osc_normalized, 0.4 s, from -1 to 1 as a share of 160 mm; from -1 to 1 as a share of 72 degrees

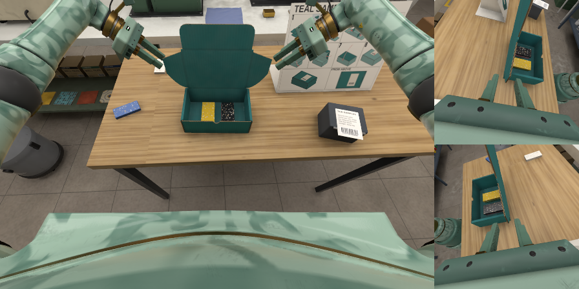R 605 -199 1042, 0 70 -71, 100 -2 -2, 34. L 615 187 1039, -2 -70 -71, -100 2 2, 35. Base. Head 0 62. Camera 123 0 1379, 47 0 -88, 0 -100 0

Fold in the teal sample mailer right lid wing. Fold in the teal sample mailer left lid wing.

[0.005, 0.003, 0.000, 0.000, 0.000, 0.000, 0.39, 0.000, 0.000, 0.000, 0.000, 0.000, 0.000, 0.37, 0.000, 0.000, 0.000, 0.000, 0.000]
